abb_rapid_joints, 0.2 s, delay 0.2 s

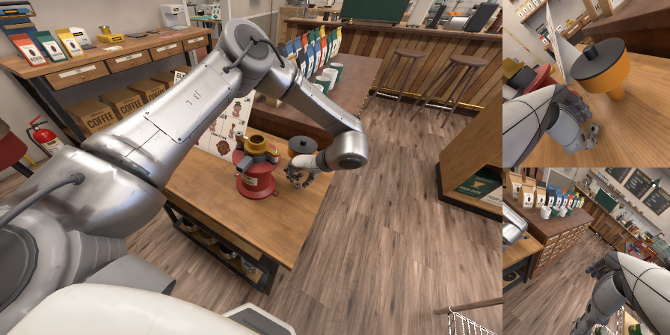R joints 16 107 31 109 -75 94 -150, 407 -389 443, 0 0 -100, 100 0 0, 104, tips 9 -10 133, 25 112 135, 7 113 135, -11 113 131. L joints 104 23 -112 81 -86 87 -31, 590 55 43, 0 0 -100, -24 -97 0, 30, tips 15 -28 135, 26 -74 136, 7 -73 135, -11 -43 71. Torso joints 646. Base. Head 25 45. Camera 129 31 546, 64 30 -71, 42 -91 0
T_ROB_R: MoveAbsJ [16.1,106.5,30.7,108.7,-74.9,93.7,-149.6], vmax, fine, tool0;
T_ROB_R: g_MoveTo 103.7;
T_ROB_R: Set_thumb [8.8,-10.0,133.1];
T_ROB_R: Set_index [24.9,112.2,134.9];
T_ROB_R: Set_middle [6.5,112.7,135.3];
T_ROB_R: Set_ring [-11.4,113.1,131.4];
T_ROB_L: MoveAbsJ [104.1,22.9,-112.3,80.8,-86.5,87.4,-30.6], vmax, fine, tool0;
T_ROB_L: g_MoveTo 29.8;
T_ROB_L: Set_thumb [14.7,-27.6,134.6];
T_ROB_L: Set_index [25.7,-73.9,135.7];
T_ROB_L: Set_middle [6.7,-73.4,135.0];
T_ROB_L: Set_ring [-10.8,-43.5,71.3];
Set_torso [646.0];
Set_base [0.0,0.0,0.0];
Set_head [24.8,45.3];

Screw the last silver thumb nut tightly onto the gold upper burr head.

T_ROB_R: MoveAbsJ [16.1,106.5,30.6,108.6,-74.9,93.7,-149.6], vmax, fine, tool0;
T_ROB_L: MoveAbsJ [103.7,22.7,-112.5,80.8,-86.9,86.9,-30.1], vmax, fine, tool0;
T_ROB_L: g_MoveTo 30.1;
T_ROB_L: Set_thumb [15.0,-27.7,134.6];
T_ROB_L: Set_index [25.7,-73.7,135.6];
T_ROB_L: Set_middle [6.5,-73.8,135.7];
T_ROB_L: Set_ring [-10.8,-43.0,70.6];
Set_base [0.0,0.1,0.0];
